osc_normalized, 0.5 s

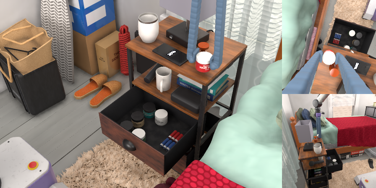R 744 -576 414, 6 1 -100, -17 99 0, 53. Camera -78 -1045 1102, 54 51 -67, 66 -75 -4

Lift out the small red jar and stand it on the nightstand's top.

[0.007, 0.005, -0.155, 0.000, 0.000, 0.000, 0.54]
